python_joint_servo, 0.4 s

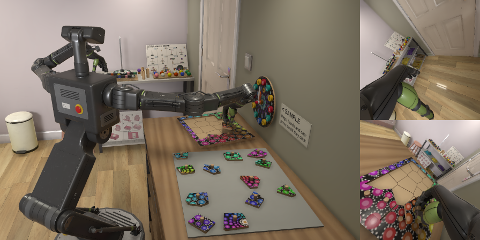R joints 83 74 -78 46 122 -90 -86, 436 -578 78, -1 0 -100, 52 86 0, 7, tips 15 36 124, 24 58 125, 7 58 125, -10 42 59, -22 40 54. L joints 88 67 -53 125 79 -99 53, 413 268 235, 0 0 -100, -100 0 0, 96, tips 15 12 123, 21 -106 124, 4 -106 125, -13 -107 122, -28 -104 102. Torso joints 365. Base. Camera -999 -1101 748, 80 45 -40, 49 -87 0
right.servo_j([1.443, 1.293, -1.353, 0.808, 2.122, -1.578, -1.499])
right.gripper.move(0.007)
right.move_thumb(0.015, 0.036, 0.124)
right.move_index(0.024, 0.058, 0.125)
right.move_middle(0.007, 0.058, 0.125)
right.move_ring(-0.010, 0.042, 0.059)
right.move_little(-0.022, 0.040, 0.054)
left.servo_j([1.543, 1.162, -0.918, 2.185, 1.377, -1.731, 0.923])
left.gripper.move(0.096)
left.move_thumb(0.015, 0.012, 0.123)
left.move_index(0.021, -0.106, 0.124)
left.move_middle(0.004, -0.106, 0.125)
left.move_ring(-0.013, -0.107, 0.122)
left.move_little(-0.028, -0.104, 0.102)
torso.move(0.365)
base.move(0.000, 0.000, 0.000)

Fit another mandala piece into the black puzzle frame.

right.servo_j([1.464, 1.143, -1.409, 0.647, 2.130, -1.679, -1.699])
right.gripper.move(0.000)
right.move_thumb(0.015, 0.040, 0.123)
right.move_index(0.024, 0.056, 0.124)
right.move_middle(0.006, 0.055, 0.124)
right.move_little(-0.021, 0.040, 0.054)
left.servo_j([1.543, 1.163, -0.917, 2.187, 1.379, -1.731, 0.924])
